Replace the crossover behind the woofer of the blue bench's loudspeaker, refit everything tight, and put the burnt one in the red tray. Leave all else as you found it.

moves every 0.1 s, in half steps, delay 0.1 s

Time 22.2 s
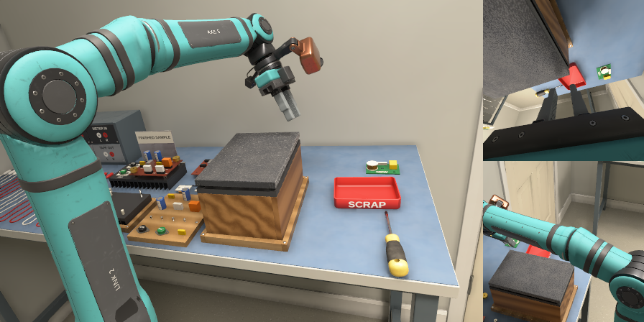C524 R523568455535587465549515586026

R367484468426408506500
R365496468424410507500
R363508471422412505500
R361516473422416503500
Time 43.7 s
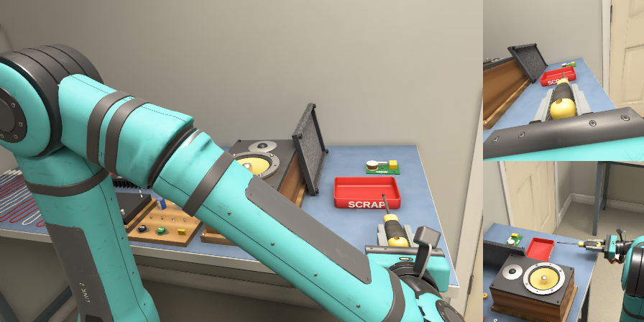C524 R556600378524509597597499476033

R439370528462470509500
R435368530454468514500
R435370530447470518500
R437370528441474520500
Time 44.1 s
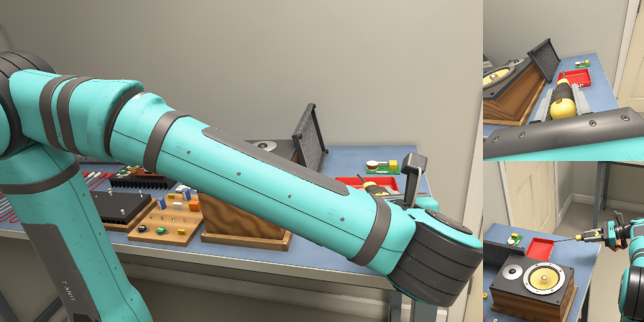C524 R547581382508528596600501491033

R437372526433482522500
R437370524427488522500
R439370522423496521500
R441370520421502517500
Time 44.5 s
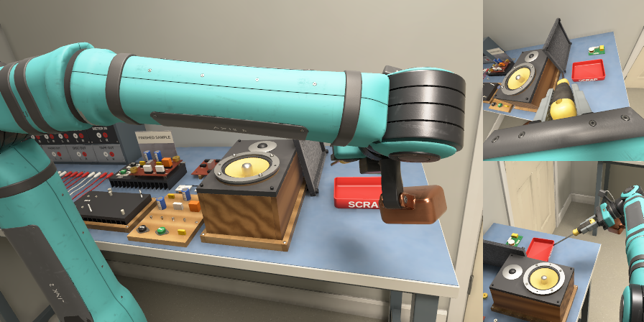C524 R539563386494559581599512499033

R439372520420510513500
R433378524420516507500
R425394531426518502500
R415412537430520498500
